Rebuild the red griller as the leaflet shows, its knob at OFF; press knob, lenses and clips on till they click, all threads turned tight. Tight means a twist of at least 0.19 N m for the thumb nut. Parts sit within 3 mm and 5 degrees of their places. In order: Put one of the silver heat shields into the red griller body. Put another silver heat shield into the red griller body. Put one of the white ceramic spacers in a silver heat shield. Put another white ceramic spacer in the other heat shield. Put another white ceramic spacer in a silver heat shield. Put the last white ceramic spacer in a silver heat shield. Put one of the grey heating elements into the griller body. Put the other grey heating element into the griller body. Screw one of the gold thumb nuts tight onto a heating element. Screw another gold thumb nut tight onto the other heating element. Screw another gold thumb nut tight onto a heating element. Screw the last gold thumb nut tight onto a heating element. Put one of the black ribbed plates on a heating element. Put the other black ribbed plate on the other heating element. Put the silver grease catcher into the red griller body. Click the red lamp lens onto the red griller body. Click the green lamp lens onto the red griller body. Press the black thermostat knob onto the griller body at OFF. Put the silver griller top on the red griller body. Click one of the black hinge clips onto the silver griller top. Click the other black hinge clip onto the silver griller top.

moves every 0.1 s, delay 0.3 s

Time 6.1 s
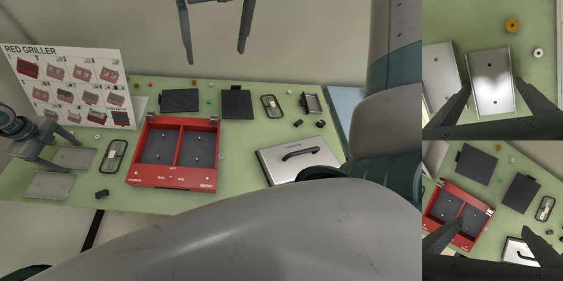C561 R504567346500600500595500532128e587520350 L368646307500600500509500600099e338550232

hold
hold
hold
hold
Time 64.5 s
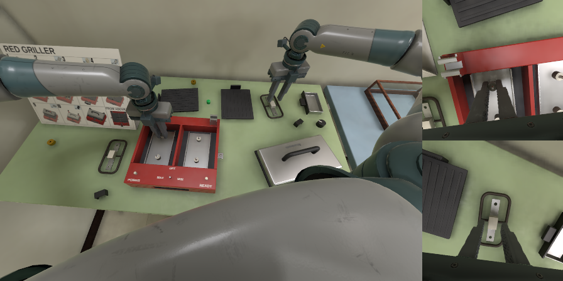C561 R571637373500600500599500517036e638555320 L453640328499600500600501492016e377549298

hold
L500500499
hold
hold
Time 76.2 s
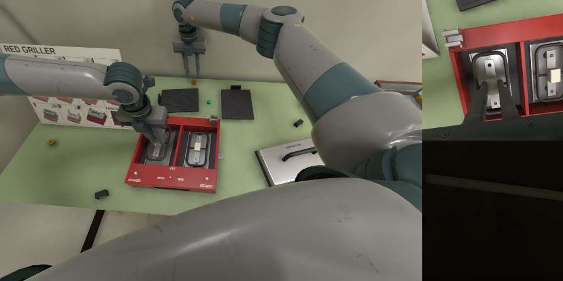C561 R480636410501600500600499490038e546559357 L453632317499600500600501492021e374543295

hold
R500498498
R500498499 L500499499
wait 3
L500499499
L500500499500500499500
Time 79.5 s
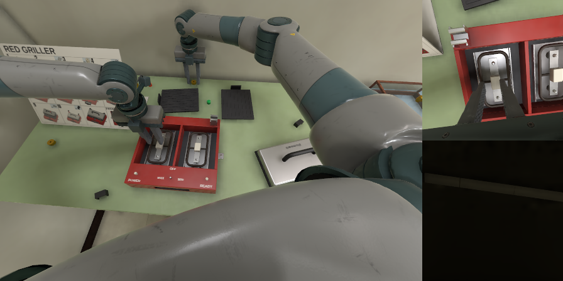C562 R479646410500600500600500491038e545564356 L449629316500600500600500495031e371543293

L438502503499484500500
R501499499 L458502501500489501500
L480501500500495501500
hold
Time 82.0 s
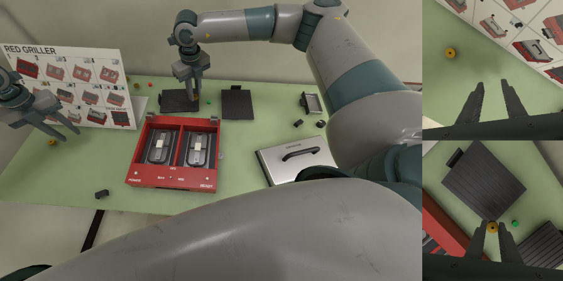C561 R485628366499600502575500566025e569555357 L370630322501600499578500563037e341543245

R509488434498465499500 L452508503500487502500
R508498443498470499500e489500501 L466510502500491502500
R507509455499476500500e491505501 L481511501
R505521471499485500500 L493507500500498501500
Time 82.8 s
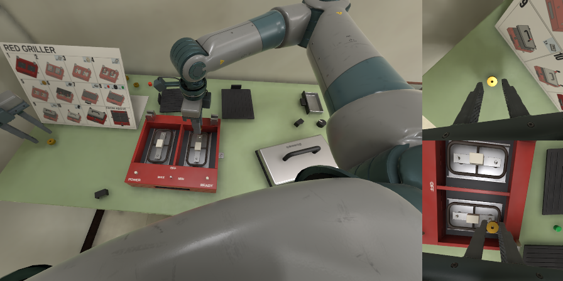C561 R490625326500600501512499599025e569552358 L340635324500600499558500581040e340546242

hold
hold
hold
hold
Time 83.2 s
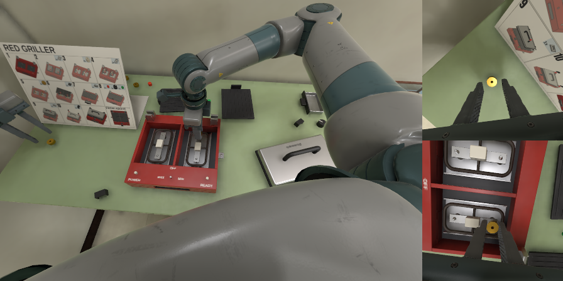C561 R490632325500600500510500599025e568558357 L340635324500600499558501581040e340546242

hold
hold
R502500500 L502498500
hold
hold
R502499500
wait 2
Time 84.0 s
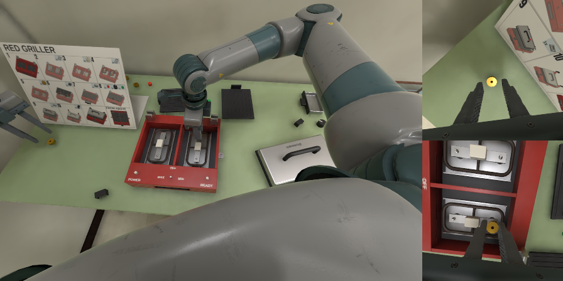C561 R490632325500600500510500599025e568558357 L341635325500600499558501581040e340546242

hold
R501500499
R501501498
R501503498
R501504498
R501505499
R501505499
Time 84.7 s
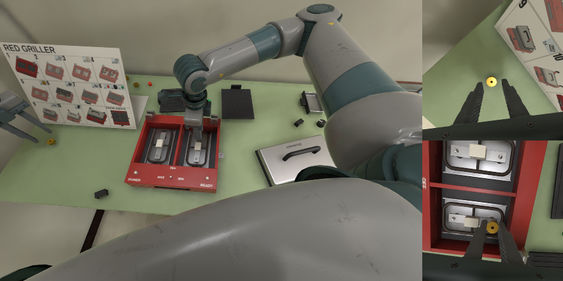C561 R490632325500600500510500599025e568558357 L341635325500600499558501581040e340546242

R501504499
R501503499
hold
hold
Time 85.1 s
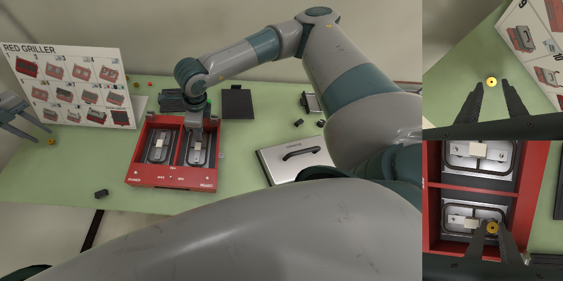C561 R490634325500600500510500599025e568559357 L341635325500600499558501581040e340546242

R501501500500522500500
R501501500500545500500
R501501500500560500500
R501501499500563501500
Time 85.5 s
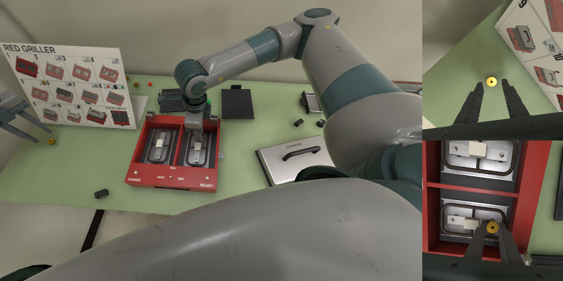C561 R490635325500600500510500599025e568560357 L341635325500600499558501581040e340546242

R501501499500564501500
R501501499500564500500e501510498
R501501499500564500500
R501501499500564500500
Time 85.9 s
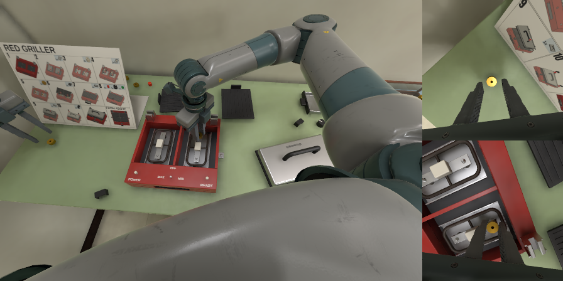C561 R490635325500600500567500574025e568564357 L341635325500600499558501581040e340546242

R501501499500564501500
R501500499500564501500
R501500499500564501500
R501500499500564500500
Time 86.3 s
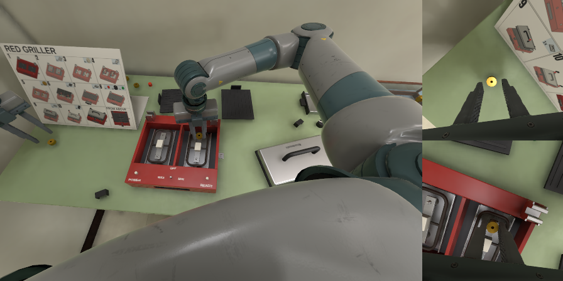C561 R490636325500600500600500504025e569568356 L341636325500600499558501581040e340547242

R501500499500564500500
R501500499500564501500e500513496
R501500499500564501500
R501500499500564501500
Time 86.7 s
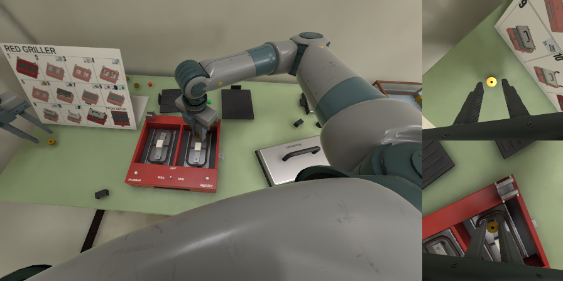C561 R490636325500600500572500431025e569573355 L341636325500600499558501581040e340547242

R501500500500564500500
R501500500500563500500
R501500500500563500500e499513496
R501500500501563500500
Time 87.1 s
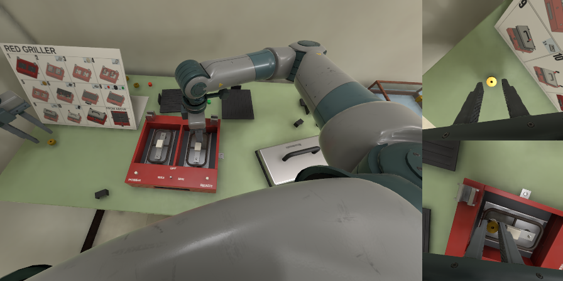C561 R490636325500600500499500400025e569578353 L341636325500600499558501581040e340547242

R501500500501564500500
R501500500500564500500
R501500500500564500500
R501500500500563500500
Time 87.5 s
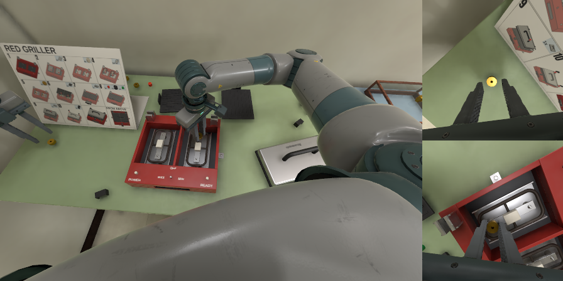C561 R490636325500600500428500431025e569583352 L341635325500600499558501581040e340547242

R501500500501562500500e498502499
R501500500501559500500e500495502
R501500500500542500500
R501500500500521500500
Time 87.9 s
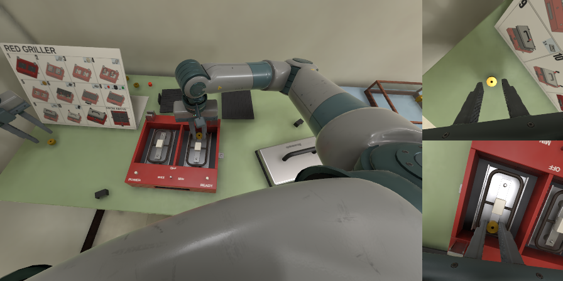C561 R490636325500600500400500504025e569589350 L341635325500600499558501581040e340546242

hold
hold
hold
R501500500500500500510
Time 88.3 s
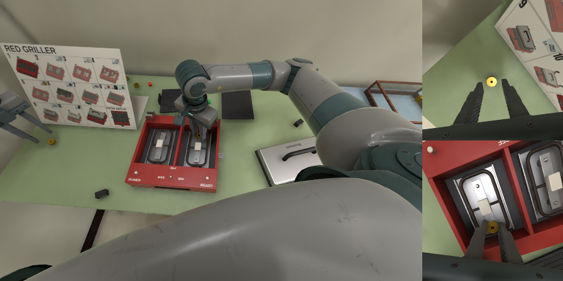C561 R490636325500600500417500556025e569588350 L341635325500600499558501581040e340547242

R501500500500500500505
hold
hold
R501499498500489500500e501487505
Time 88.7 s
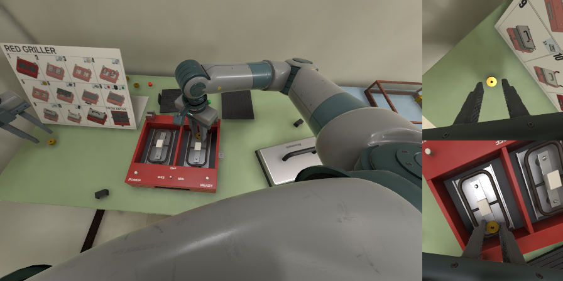C561 R490636325500600500418500557035e569588350 L341635325500600499558501581040e340547242

R501499499500468500500e502463513
R501499499500449500500e503458514
R502499500500439501500
R502499499500437501500
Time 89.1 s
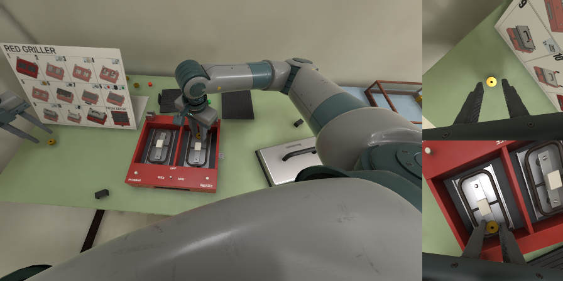C561 R490636325500600500416500554030e569587350 L341635325500600499558501581040e340547242

R502499499500436500500
R501499499500436500500e499485504
R500499499500436500500
R500499500500436500500
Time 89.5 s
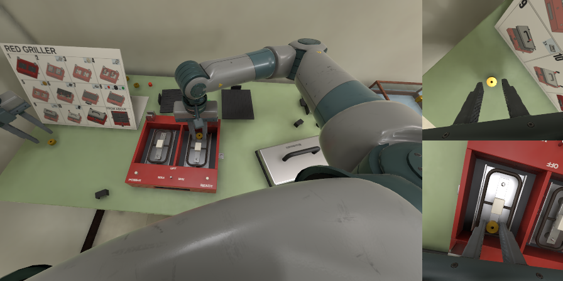C561 R490636325500600500401500488030e569575354 L341636325500600499558501581040e340547242

R501499499500436500500
R501499500500436500500
R502499499499436500500e501486503
R502499499499436500500
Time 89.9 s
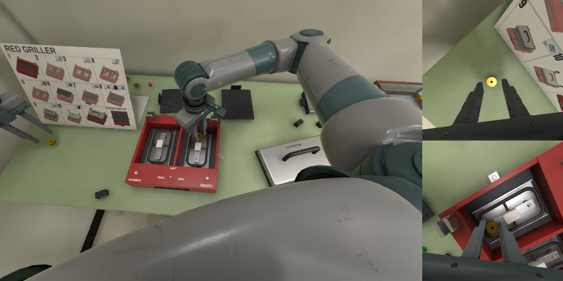C561 R490636325500600501440501420030e569570355 L341636325500600499558501581040e340547242

R501499499500436500500
R501499499500436500500
R501499500500435500500
R501499500500435500500e499487502
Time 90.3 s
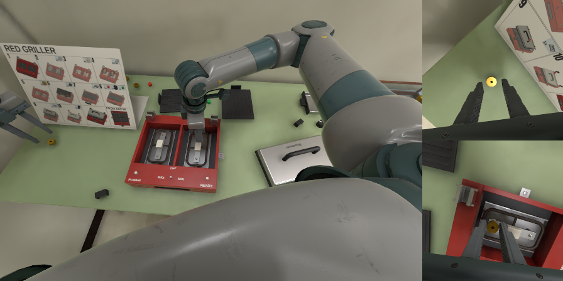C561 R490636325500600500517500401030e568565356 L341635325500600499558501581040e340546242

R501499500500436500500
R501499499500436500500
R501500499500436500500
R501500499500436500500
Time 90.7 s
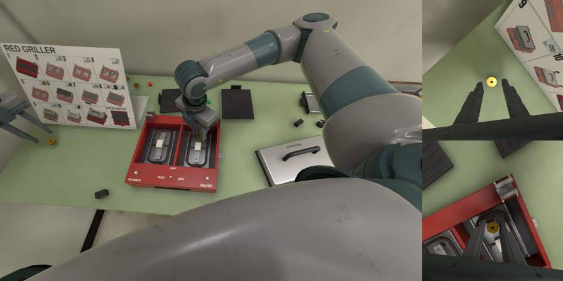C561 R490636325500600500583500445030e568561357 L341635325500600499558501581040e340546242

R501499499500436500500e498489501
R502499499500436500500
R502499499500436500500
R502499499500436499500
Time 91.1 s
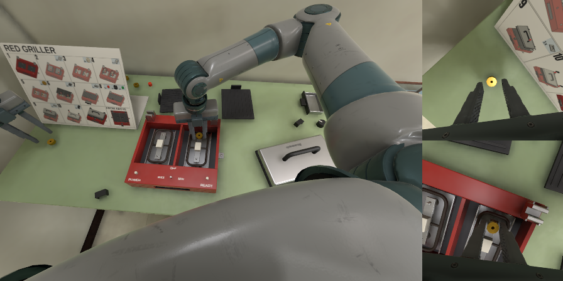C561 R490636325500600501598500522030e568558357 L341635325500600499558501581040e340546242

R501499500500436499500e495489501
R500499500500446500500
R501499500500467500500
hold
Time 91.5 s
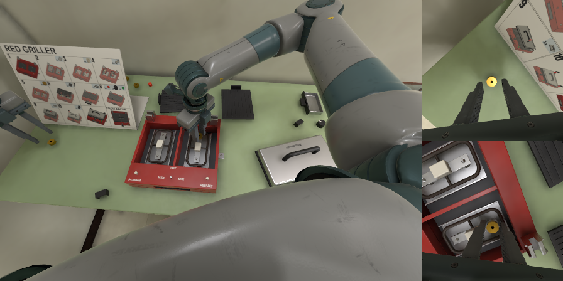C561 R490636325500600500551500586030e567554358 L341636325500600499558501581040e340547242

hold
R501499499500500501486
hold
hold
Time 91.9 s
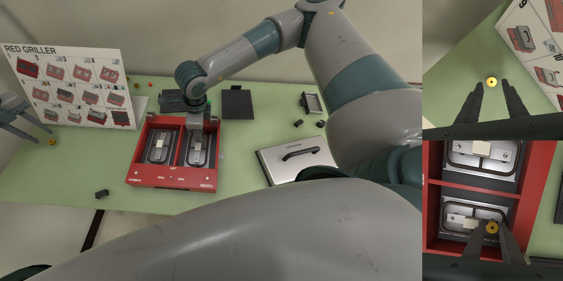C561 R490636325500600500505500600030e566552358 L341636325500600499558501581040e340547242

R501499500500500500500
R501499500500510500500
R501499500500532500500
R501499500500552500500e499506499
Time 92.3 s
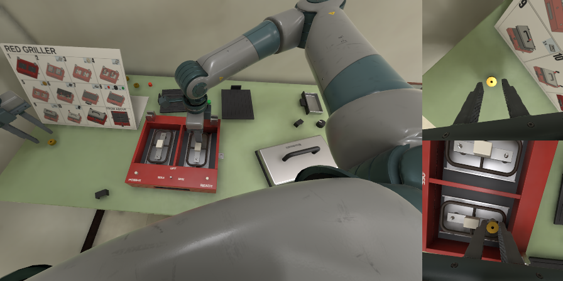C561 R490636325500600500504500600025e566552358 L341636325500600499558501581040e340547242

R501499500500562500500
R501499499500564500500
R501499499500565500500
R501499499500565500500
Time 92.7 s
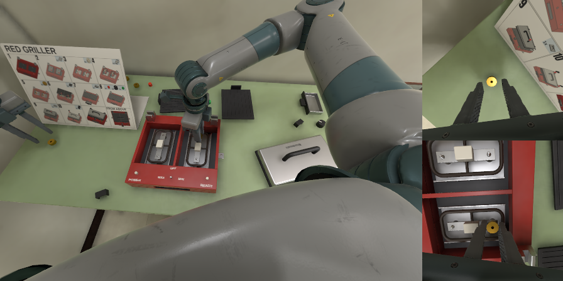C561 R490636325500600500537500593025e567553358 L341636325500600499558501581040e340547242

R501499499500565500500e500509499
R501499499500566500500
R501499499500566500500
R501499500500565500500
